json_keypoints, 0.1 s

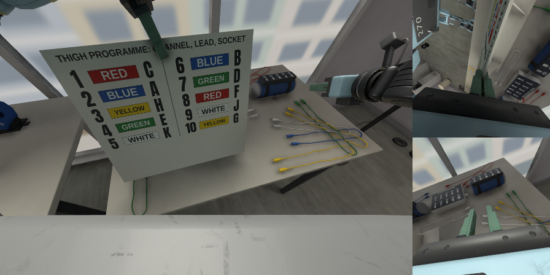R 564 -355 1046, 81 6 -58, 8 -100 0, 25. L 505 92 1171, -27 -35 -90, 90 25 -37, 3. Base. Head 0 54. Camera 187 -1 1301, 59 0 -81, 0 -100 0
{"right": {"points": [467.0, -361.9, 1115.8, 562.8, -332.3, 1046.1, 566.2, -376.8, 1046.2]}, "left": {"points": [537.1, 133.7, 1279.3, 514.9, 95.0, 1167.3, 494.5, 89.2, 1175.6]}, "base": [0.0, 0.0, 0.000], "head": [-0.001, 0.944]}

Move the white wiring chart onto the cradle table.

{"right": {"points": [467.0, -360.7, 1116.1, 562.8, -331.2, 1046.4, 566.2, -375.6, 1046.6]}, "left": {"points": [537.4, 135.2, 1279.9, 514.9, 96.2, 1168.0, 494.1, 90.3, 1176.7]}, "base": [-14.6, 29.8, 0.000]}
